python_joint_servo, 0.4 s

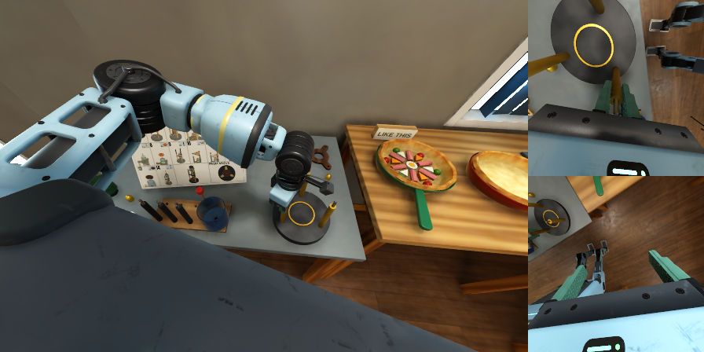R joints 19 123 35 108 -47 104 -145, 335 -369 1268, 0 0 -100, 0 -100 0, 110. L joints 114 21 -107 108 88 -74 -18, 418 55 899, 0 0 -100, -97 24 0, 17. Torso joints 449. Base. Head 20 52. Camera 159 26 1356, 58 21 -78, 34 -94 0
right.servo_j([0.329, 2.153, 0.608, 1.891, -0.824, 1.817, -2.525])
right.gripper.move(0.110)
left.servo_j([1.998, 0.374, -1.870, 1.881, 1.534, -1.290, -0.312])
left.gripper.move(0.017)
torso.move(0.449)
base.move(0.000, 0.000, 0.000)
head.move(0.352, 0.901)

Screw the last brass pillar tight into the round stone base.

right.servo_j([0.331, 2.153, 0.609, 1.888, -0.823, 1.819, -2.526])
left.servo_j([2.013, 0.365, -1.888, 1.877, 1.541, -1.276, -1.252])
left.gripper.move(0.013)
torso.move(0.448)
